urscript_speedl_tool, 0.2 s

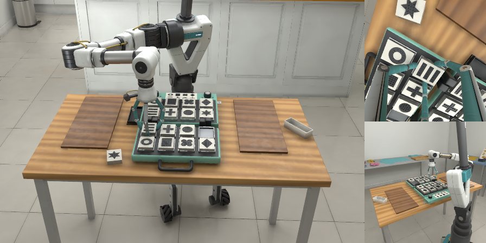R -134 914 1393, 1 100 0, 4 0 100, 56, tips 0 -31 198, 32 17 199, -32 17 199. Base. Camera 976, 0 53 85, 100 0 0

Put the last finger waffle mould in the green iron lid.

speedl(in_tool([0.000, 0.000, 0.000, 0.00, 0.00, 0.00]), a=5)
rq_move(171)
set_thumb([0.000, -0.015, 0.000])
set_index([0.037, 0.016, 0.004])
set_middle([-0.038, 0.017, 0.007])
set_base([0.000, 0.000, 0.00])
